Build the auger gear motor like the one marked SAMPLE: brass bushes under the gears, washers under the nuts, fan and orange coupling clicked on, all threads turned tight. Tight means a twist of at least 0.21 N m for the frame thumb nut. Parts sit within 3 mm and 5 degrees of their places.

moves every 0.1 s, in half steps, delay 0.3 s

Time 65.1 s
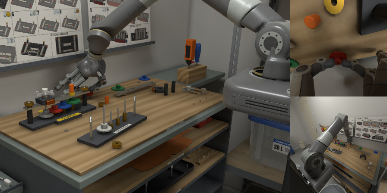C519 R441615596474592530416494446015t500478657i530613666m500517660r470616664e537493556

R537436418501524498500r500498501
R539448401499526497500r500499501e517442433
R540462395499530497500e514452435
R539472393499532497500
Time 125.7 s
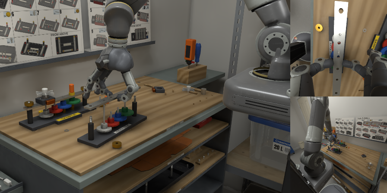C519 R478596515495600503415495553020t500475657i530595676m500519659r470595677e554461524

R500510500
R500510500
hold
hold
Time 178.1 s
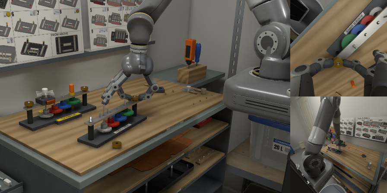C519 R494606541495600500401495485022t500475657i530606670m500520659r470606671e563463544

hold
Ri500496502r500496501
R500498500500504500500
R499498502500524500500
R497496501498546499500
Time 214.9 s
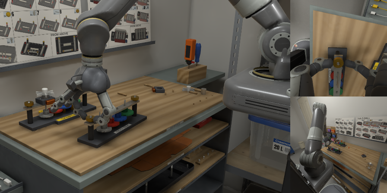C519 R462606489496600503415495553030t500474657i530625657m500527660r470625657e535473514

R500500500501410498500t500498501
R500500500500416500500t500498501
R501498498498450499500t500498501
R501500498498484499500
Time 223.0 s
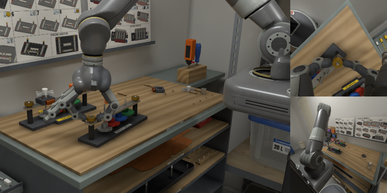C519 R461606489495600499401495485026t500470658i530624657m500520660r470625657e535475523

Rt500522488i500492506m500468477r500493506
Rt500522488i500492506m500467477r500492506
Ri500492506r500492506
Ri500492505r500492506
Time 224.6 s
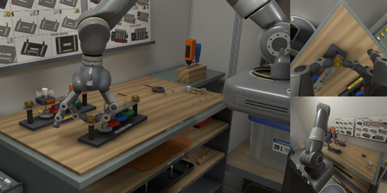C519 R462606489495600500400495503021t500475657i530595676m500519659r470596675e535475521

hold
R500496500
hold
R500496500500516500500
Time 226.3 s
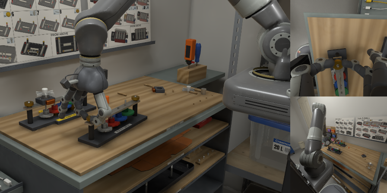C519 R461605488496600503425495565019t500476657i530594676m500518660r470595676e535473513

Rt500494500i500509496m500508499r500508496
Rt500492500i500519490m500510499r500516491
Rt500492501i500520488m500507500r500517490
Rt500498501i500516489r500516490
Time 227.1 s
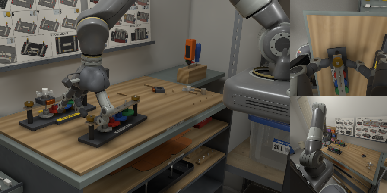C519 R462605490496600503425495566041t500465658i530615665m500530660r470613666e535472514

R500482500
R501474503r500501499
R503474508
R505480509
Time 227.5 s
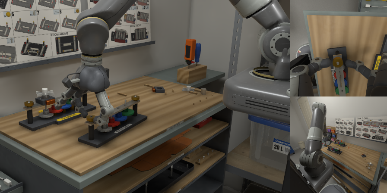C519 R462605490496600503425495566038t500468658i530624657m500529660r470623658e536472513

Ri500502498
hold
hold
hold
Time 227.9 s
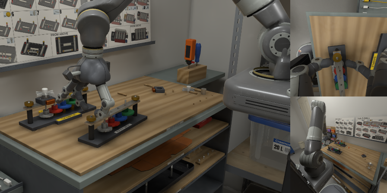C519 R462600491496600503425495566038t500468658i530623658m500529660r470624657e539470514

hold
R499500502
R499502502
hold
hold
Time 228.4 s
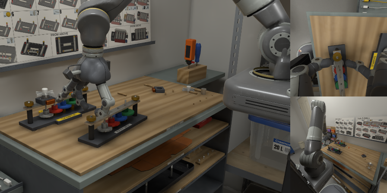C519 R462600491496600503425495566038t500468658i530623659m500529660r470624657e539470514

hold
Rt500498503m500503503
Rt500487512m500515513
Rt500466520m500537519
Rt500448515m500546515
Rt500455506m500539505
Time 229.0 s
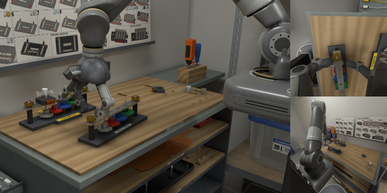C519 R462600491496600503425495566039t500468659i530623659m500530660r470624657e539470514

Rt500472499m500526499
Rt500487497
hold
hold
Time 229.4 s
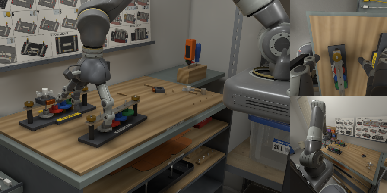C519 R462600491496600503425495566142t500416678i530623659m500582680r470624657e539470514

R504494510t500507500i500502498m500491500
R511488524t500511500m500488500
R521482548t500511499m500489499
R531480571t500509499m500490499
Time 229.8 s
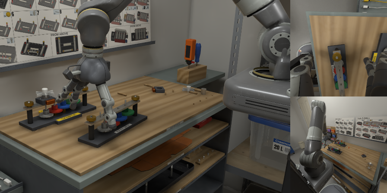C519 R462600491496600503425495566152t500409676i530623659m500591678r470624657e539470514

R537478592t500507500m500489500
R543482605t500506500m500488500
R547486611t500506500m500488500
R546490613501504498500t500507500m500488500
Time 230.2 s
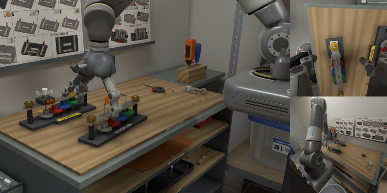C519 R468596504496600503425495566128t500422676i530622659m500574678r470624657e547464520

R546494613501518498500t500508500m500488500
R546498613500534500500t500508499m500488500
R545500610500546500500t500509499m500488500
R545500610501554498500t500509500m500488500e521498526
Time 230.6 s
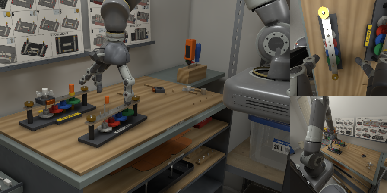C519 R478593528496600503427495568106t500429676i530622659m500559678r470624657e557460527

R545504610501562498500t500509500m500495500
R547506611500568500500t500510500m500495500
R546508608500572500500t500510500
R543508605501574498500t500510500
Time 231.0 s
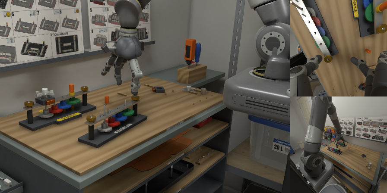C519 R488593553498600504457495590083t500439676i530622659m500545678r470624657e562459533

R539510603501574498500t500501500m500498500
R539512599500572500500t500509499i500501499m500484497r500497503
R540514597500572500500t500503500i500503497m500499500r500501500
R540516595502572501500t500505500i500503497m500503500
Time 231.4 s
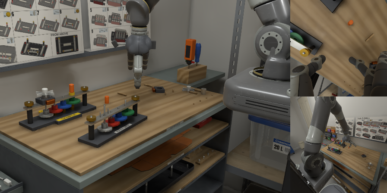C519 R498595577501600504512496599069t500450676i530622659m500542678r470624657e562461538

R537520593502574501500t500503500i500504496m500508501r500501499
R537522593500574500500i500505496e487530542
R540526595501572498500e487536547
R540530597503570499500i500503497
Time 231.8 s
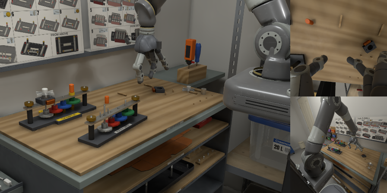C519 R507598599502600503564496577062t500454676i530621660m500539678r470625657e560466546

R535534586502560501500
R529536571502546501500
R522528551502526501500
R512518529
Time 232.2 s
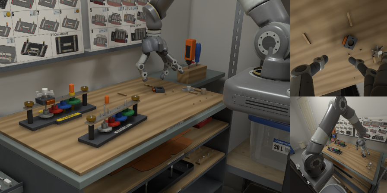C519 R515604620504600501595496531062t500456676i530625656m500541678r470624657e556475556

R506508511
hold
R500500500500500500500
hold
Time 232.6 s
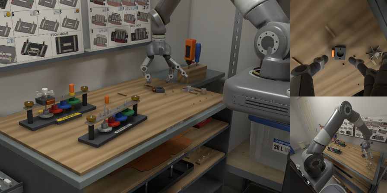C519 R519610629504600500599496515062t500456676i530625656m500541678r470624657e555480561

hold
R501512498
R501526498
R501536498
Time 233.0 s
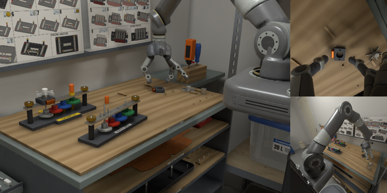C519 R520610630504600500599496515062t500456676i530625656m500541678r470624657e555480561

R500538500
R500532500
R500522500
R500510500
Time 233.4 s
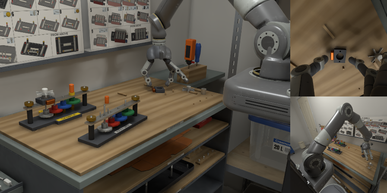C519 R520616629504600500599496515062t500456676i530625656m500541678r470624657e554484564

hold
R503506499501500498500
Rt500500501
Rt500500501
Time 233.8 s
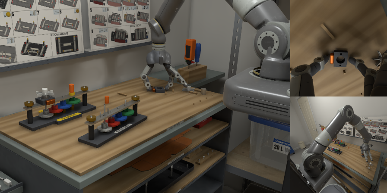C519 R519619629503600500599497515062t500456675i530625656m500541678r470624657e553485565

Rt500504501m500496500
Rt500505500m500495500
hold
Rt500505500m500495500
Rt500505500m500495500
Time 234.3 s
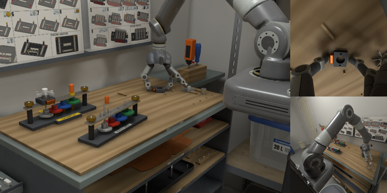C519 R520619629502600501599497515061t500456676i530625656m500541678r470624657e554484564

Rm500501500
Rm500501500
Rt500505500
Rt500505500
Rt500503499i500499501m500495499r500499501
Rt500508499i500494505m500489498r500494505
Rt500512498i500493506m500483496r500493506
Rt500513498i500493506m500483496r500492506
Rt500515497i500492506m500485496r500492506
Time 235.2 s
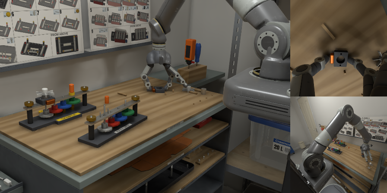C519 R519619629502600501599498515054t500458676i530624658m500535678r470623658e554484564

Ri500492506r500492506
R504500500i500492506r500492505
R504492500i500492505r500492505
R503482499i500492505m500485496r500492505
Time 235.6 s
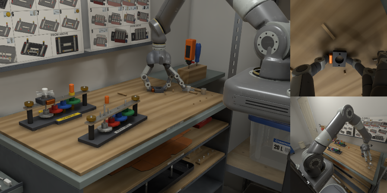C519 R519619629502600501599498515050t500458676i530614666m500532677r470613666e554484564

R498476495i500492505m500484496r500492505
R491474479501494498500i500492504r500492504
R484472456501486498500r500493503
R473466430500474500500m500483495r500494503e510460461
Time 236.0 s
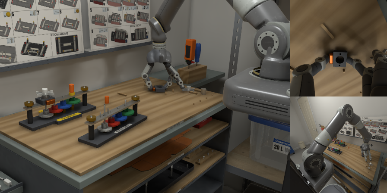C519 R520617629503600501599496515049t500460676i530604672m500533678r470603672e554483563

R466462410500462500500i500496502e513454453
R464464400500452500500
R460466394498448499500
R459468392498446499500
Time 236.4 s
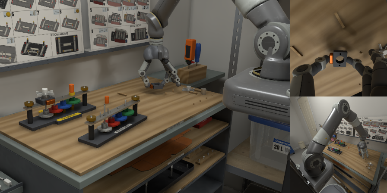C519 R514610615504600502594496534049t500460676i530598675m500533678r470596676e555474554

R459468392498444499500
R459470392498444499500
R459472392500444500500
R461474392500442500500
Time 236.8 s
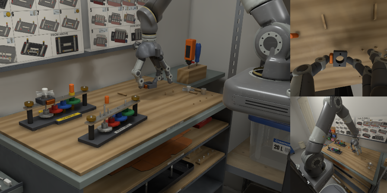C519 R505603591503600503572496570049t500460676i530595676m500533678r470595676e558465542

R459474392498440499500
R459474392498440499500e509484473
R460476390498440499500e508488475
R461476391498438499500
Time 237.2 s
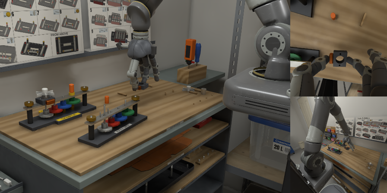C519 R497598570501600504539495592049t500460676i530595676m500533678r470595676e559461534

R460478390498438499500
R457480391497438501500
R459482392497436501500
R459482392498434499500
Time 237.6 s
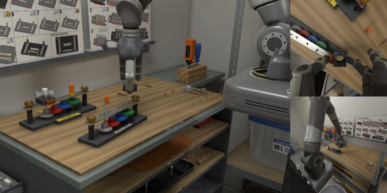C519 R487592542500600504486496599049t500460676i530595676m500533678r470595676e560458525

R459484392498434499500
R461490397498434499500
R468498411500438500500
R478510439499456502500
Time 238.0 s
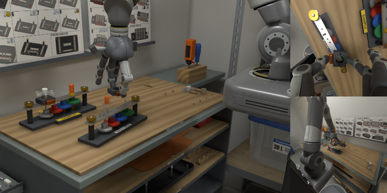C519 R479589521498600503445496583049t500460676i530595676m500533678r470595676e558458522

R488522467497476501500
R494526489497490501500
R499524497
R502512501500500500500
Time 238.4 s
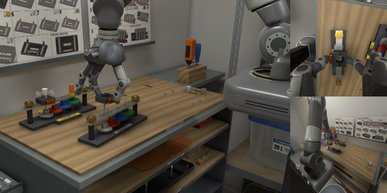C519 R472590503497600502417496555049t500460676i530595676m500533678r470595676e552461519

R502502501
hold
hold
R502504501498500499500
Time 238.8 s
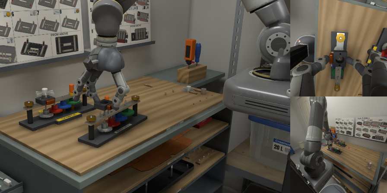C519 R472594503497600502415497552049t500460676i530595676m500533678r470595676e549463519

R501510503496502498500
R501512503
R500510500
R501510498
R500508500
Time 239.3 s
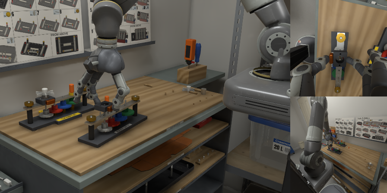C519 R472596503498600500415498553049t500460676i530595676m500533678r470595676e548464520

hold
R502500501
hold
hold
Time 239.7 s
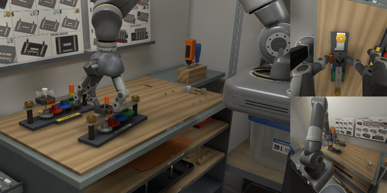C519 R472598503498600500415498553049t500461676i530595676m500533678r470595676e547465520

R500506500
R500512500
R500512500
R500508500
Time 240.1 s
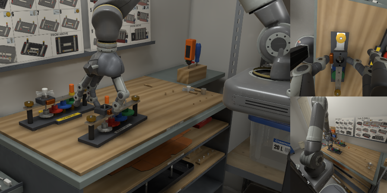C519 R472599503498600500415498553049t500461676i530595676m500533678r470595676e546465520

R500504500
hold
hold
R502500501t500506499m500491498
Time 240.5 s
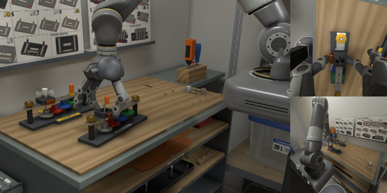C519 R472601503498600500415498553049t500461676i530595676m500533678r470595676e545466521

Rt500499500m500499500
Rt500498500m500501500
R500500500t500497500m500502500
Rt500497500m500504500
Rt500496500m500504500
Rt500498500i500507497m500505500r500507497
Rt500499500i500517491r500517491
